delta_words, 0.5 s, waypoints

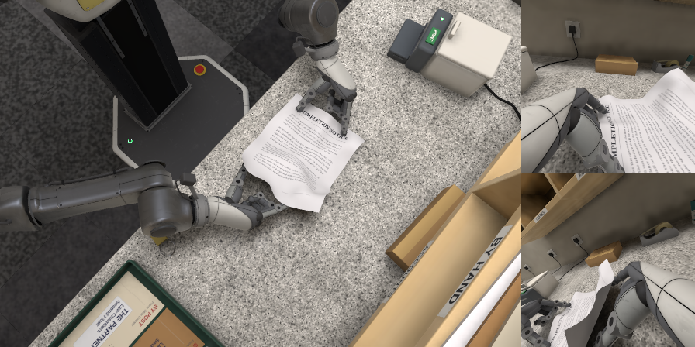R 10 883 182, 56 47 68, 75 5 -66, 74, tips 9 -11 133, 17 112 134, 7 47 80, -11 43 71. L 138 938 348, -30 79 -54, -89 -3 45, 69, tips 9 7 133, 17 -108 136, 7 -47 78, -11 -43 70. Camera 953, -1 97 23, 100 1 0

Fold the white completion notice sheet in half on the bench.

R right 21 up 29 away 26 tipnear 7 tipleft 6t500500500i500500501m500500500r500500500 L down 2 tipaway 0 close 2t500498500i500501500m500500500r500500500
